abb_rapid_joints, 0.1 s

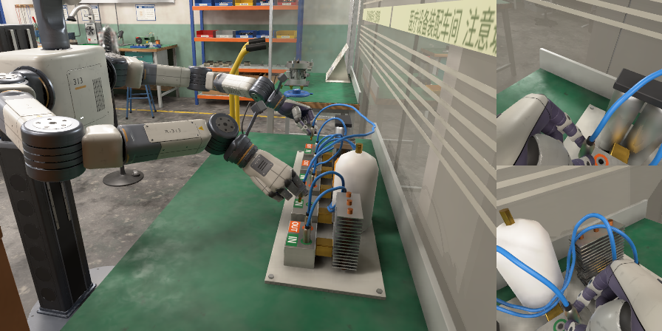R joints 83 38 -90 85 34 -56 129, 757 -175 903, 52 48 -71, 68 -74 -1, 2, tips 15 35 123, 16 60 125, 6 45 62, -10 43 56, -22 42 51. L joints 73 50 -76 84 40 -47 110, 753 292 900, 50 -50 -71, -70 -71 1, 2, tips 16 -34 124, 16 -58 126, 7 -45 63, -10 -43 55, -22 -42 51. Torso joints 593. Base. Camera 808 -936 1278, -20 90 -38, 98 22 0
T_ROB_R: MoveAbsJ [83.1,38.2,-90.2,85.5,34.0,-56.3,129.3], vmax, fine, tool0;
T_ROB_R: g_MoveTo 2.3;
T_ROB_R: Set_thumb [15.4,35.1,123.5];
T_ROB_R: Set_index [15.9,59.6,124.8];
T_ROB_R: Set_middle [6.3,45.3,62.3];
T_ROB_R: Set_ring [-10.0,43.3,55.7];
T_ROB_R: Set_little [-21.9,41.9,50.6];
T_ROB_L: MoveAbsJ [73.4,50.4,-76.0,83.8,40.1,-47.2,109.6], vmax, fine, tool0;
T_ROB_L: g_MoveTo 2.4;
T_ROB_L: Set_thumb [16.0,-34.2,124.0];
T_ROB_L: Set_index [16.2,-58.5,125.5];
T_ROB_L: Set_middle [6.6,-44.7,62.8];
T_ROB_L: Set_ring [-10.4,-43.3,55.4];
T_ROB_L: Set_little [-21.9,-42.0,50.6];
Set_torso [593.3];
Set_base [0.0,0.0,0.0];

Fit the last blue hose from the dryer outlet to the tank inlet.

T_ROB_R: MoveAbsJ [83.1,38.2,-90.2,85.5,34.0,-56.3,129.4], vmax, fine, tool0;
T_ROB_R: g_MoveTo 0.0;
T_ROB_R: Set_thumb [16.9,46.1,120.0];
T_ROB_R: Set_index [16.8,48.6,121.4];
T_ROB_R: Set_middle [6.2,45.4,62.4];
T_ROB_R: Set_ring [-10.1,43.6,55.6];
T_ROB_R: Set_little [-21.5,41.9,50.5];
T_ROB_L: MoveAbsJ [73.4,50.4,-76.0,83.9,40.1,-47.2,109.6], vmax, fine, tool0;
T_ROB_L: g_MoveTo 0.4;
T_ROB_L: Set_thumb [17.1,-47.4,119.9];
T_ROB_L: Set_index [18.0,-44.9,121.2];
T_ROB_L: Set_middle [6.6,-44.8,62.8];
T_ROB_L: Set_ring [-10.6,-43.0,55.5];
T_ROB_L: Set_little [-21.3,-41.7,50.9];
